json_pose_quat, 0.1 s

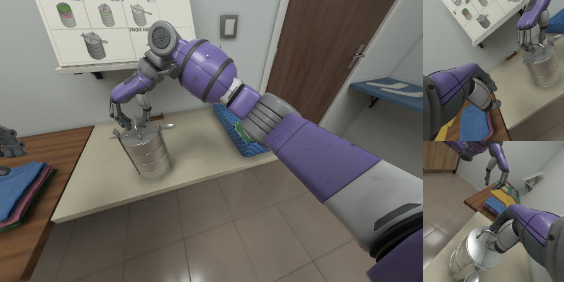R 567 70 1009, -1 14 -99, -7 99 14, 23, tips 15 28 124, 21 65 125, 4 66 125, -13 65 122. L 468 274 1041, 14 -1 -99, -99 9 -14, 24, tips 15 -27 125, 21 -66 125, 4 -66 125, -12 -67 121. Base. Head -19 42. Camera 187 -27 1240, 70 -24 -67, -32 -95 0
{"right": {"position": [0.567, 0.070, 1.009], "rotation": [0.001, 0.033, -0.997, -0.070], "gripper": 0.023, "thumb": [0.015, 0.028, 0.124], "index": [0.021, 0.065, 0.125], "middle": [0.004, 0.066, 0.125], "ring": [-0.013, 0.065, 0.122]}, "left": {"position": [0.468, 0.274, 1.041], "rotation": [0.047, -0.674, 0.736, -0.052], "gripper": 0.024, "thumb": [0.015, -0.027, 0.125], "index": [0.021, -0.066, 0.125], "middle": [0.004, -0.066, 0.125], "ring": [-0.012, -0.067, 0.121]}, "base": [0.000, 0.000, 0.000], "head": [-0.330, 0.734]}

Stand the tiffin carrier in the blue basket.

{"right": {"position": [0.566, 0.070, 1.002], "rotation": [0.003, 0.042, -0.997, -0.070], "gripper": 0.017, "thumb": [0.015, 0.030, 0.124], "index": [0.021, 0.061, 0.125], "middle": [0.004, 0.062, 0.125], "ring": [-0.013, 0.060, 0.122]}, "left": {"position": [0.469, 0.273, 1.041]}}
